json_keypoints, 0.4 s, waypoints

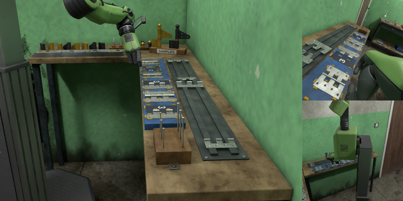R 223 -437 60, 14 -20 -97, -84 -54 0, 15, tips 17 25 106, 17 67 107, 6 43 73, -10 40 65. Base. Camera -861 -1035 406, 83 42 -37, 45 -89 0
{"arm": {"points": [206.6, -412.7, 176.7, 237.7, -427.5, 60.4, 207.9, -446.8, 60.3], "thumb": [16.7, 24.5, 105.9], "index": [17.3, 66.7, 107.1], "middle": [6.3, 43.3, 72.5], "ring": [-9.9, 40.2, 64.9]}, "base": [0.0, 0.0, 0.000]}

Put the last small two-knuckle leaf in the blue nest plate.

{"arm": {"points": [206.9, -412.4, 176.9, 237.7, -427.1, 60.5, 208.1, -446.3, 60.4], "thumb": [17.7, 25.6, 106.9], "index": [17.3, 68.7, 108.1], "middle": [6.3, 43.2, 74.5], "ring": [-9.9, 40.2, 65.8]}, "base": [0.0, 0.0, -0.027]}
